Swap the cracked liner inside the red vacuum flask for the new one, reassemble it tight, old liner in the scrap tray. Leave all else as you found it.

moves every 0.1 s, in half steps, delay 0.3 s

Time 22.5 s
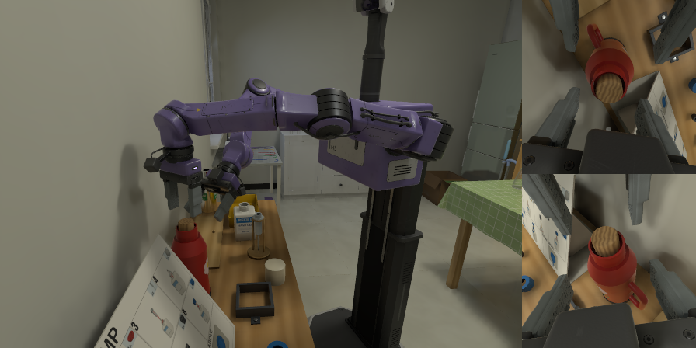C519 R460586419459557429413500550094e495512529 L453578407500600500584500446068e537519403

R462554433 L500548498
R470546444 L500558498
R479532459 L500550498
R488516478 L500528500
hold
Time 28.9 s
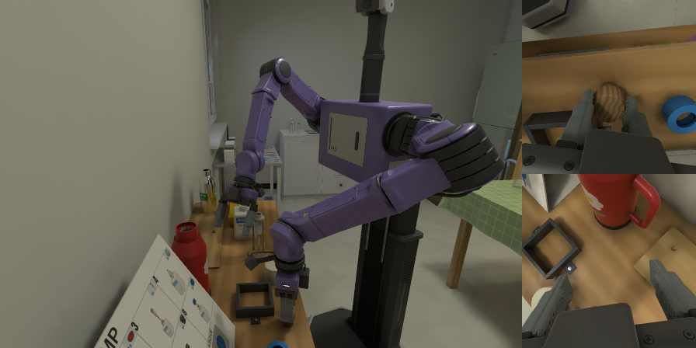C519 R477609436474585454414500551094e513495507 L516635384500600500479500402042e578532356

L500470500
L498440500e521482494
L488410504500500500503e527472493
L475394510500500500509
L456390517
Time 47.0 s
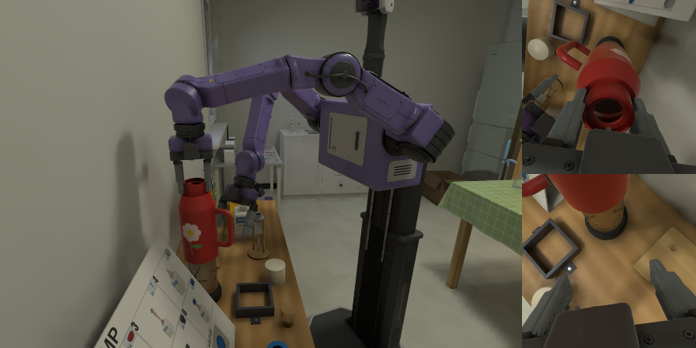C519 R477608436474585454414500551094e513495507 L460562408500600500402500479053e543498417

R496488487498510502500 L544418450500526500500
R491476473496520503492 L563440429500532500500
R487460460494530503500e521492480 L580466409500536500500e577426451
R486452452495536505491e512498488 L589486402500536500500
R481446446495540505500e510502486 L591504400500538500500
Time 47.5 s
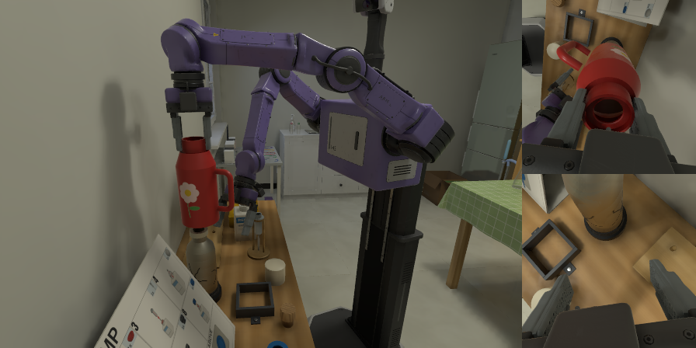C519 R476608435472585455415500552094e513495507 L463537404500600500401500487053e546495415

R479448447495542507496e507506483 L587518402500536500500
R479448449495542507500e503512481 L583528405500538498500
R481448448493542507500e495520483 L582532409500536498500
R481448448495542507500e493528481 L577526416500534498500
R481448448495542507500e494534475 L565516428500528500500
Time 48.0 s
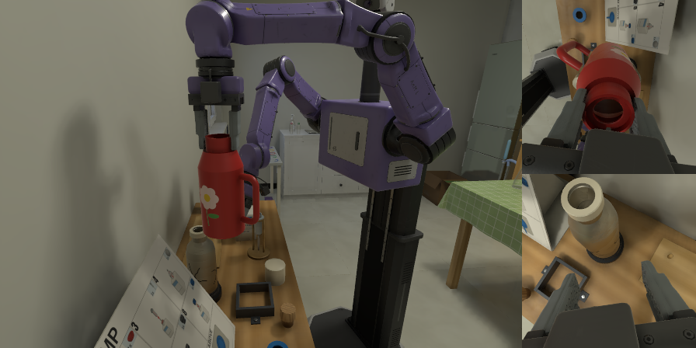C519 R473598425458582461432500573076e516494503 L482534383499600500401499515053e564481403

R483454456497538507500e493538473 L541508455500518500500
R486460464497530507500e498532474 L519502479
R488476480497518505500e499520484
R495488493499508504500e501510492
Re500504498
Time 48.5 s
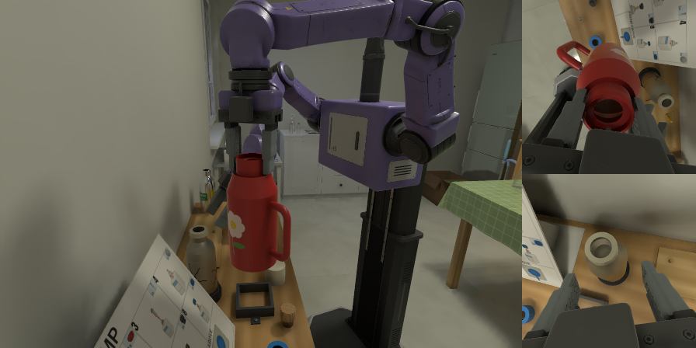C519 R468587414443578474458500591076e515501499 L497539365499600500408499539053e577478392

hold
R500500500500500500500
hold
hold
hold
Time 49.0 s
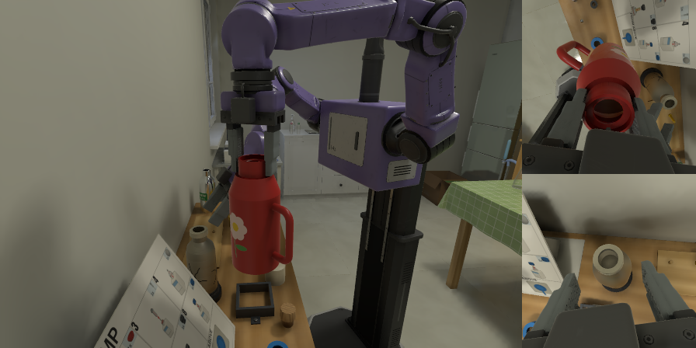C519 R467584411439577478466500594076e515504497 L497539365500600500408500539053e577478392

hold
R502498502 L500498502
R502498502 L500498502
R500498502
L500498502
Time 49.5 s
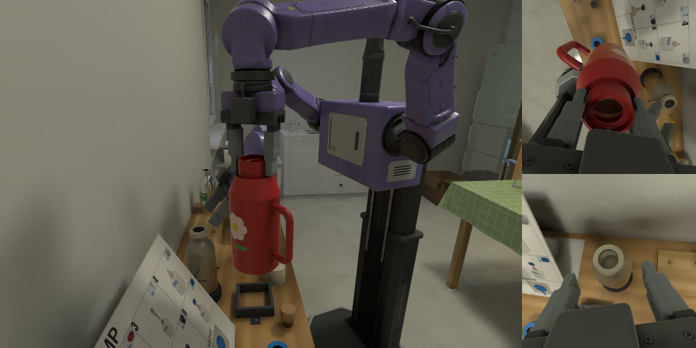C519 R467584411440577478466500594076e514504497 L497539365500600500408500539053e577478392

hold
hold
hold
R489518494e488522498
R474536490e475546494
R461550486e474560488
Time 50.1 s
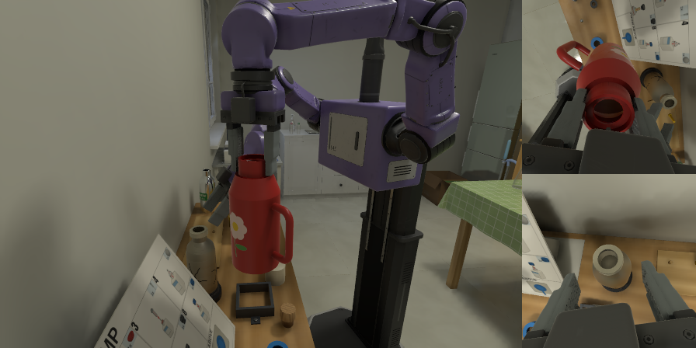C519 R467584411440577478466500594076e514504497 L497539365500600500408500539053e577478392

R459552485498500500500e482558487
R467544487e488550488
R478532490e489542494
R489516496
hold
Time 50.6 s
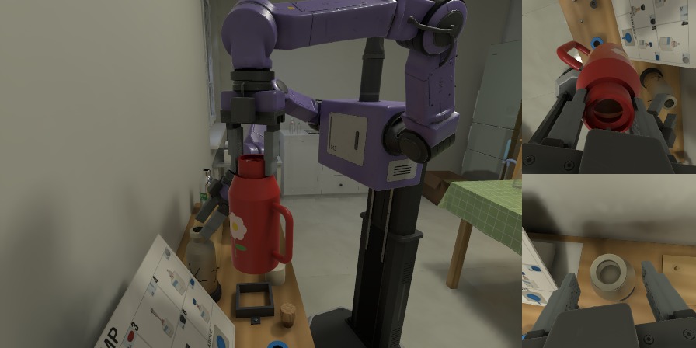C519 R460592409440577478466500594076e511512495 L497539365500600500408500539053e577478392

hold
hold
R500498500500500500467
hold
hold
hold
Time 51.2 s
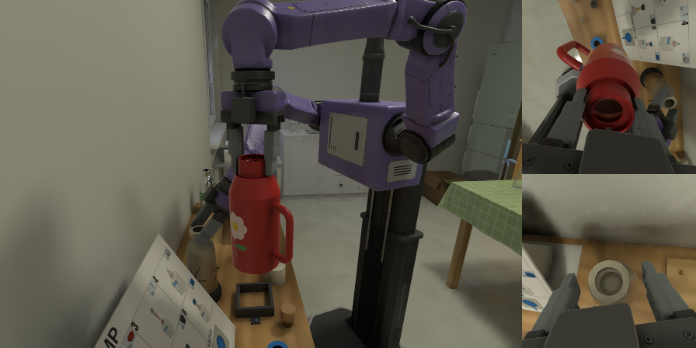C519 R458595408440576478466500594076e509518494 L497539365500600500408500539053e577478392

hold
R500500500500500500497
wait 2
R499474506500502500500
R499452516500506500500
R494442550500514500500
R494454586500524500500e494436548
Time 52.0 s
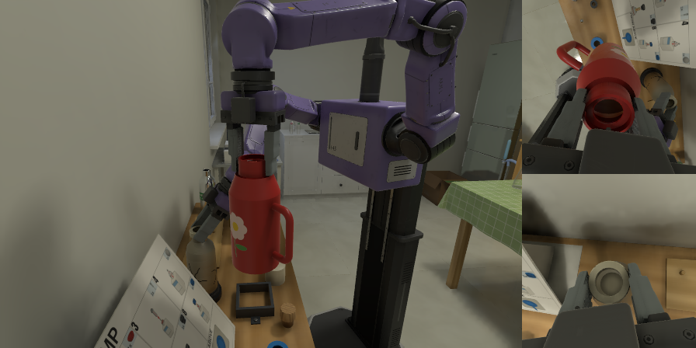C519 R458595408440577478466500594045e509518494 L497539365500600500408500539053e577478392

R488468620500532500500e492430562
R486476634500536500500e493434566
R483484643500538500500e499436565
R485488642502538500500e503442564
R486490644502538500500e505448564
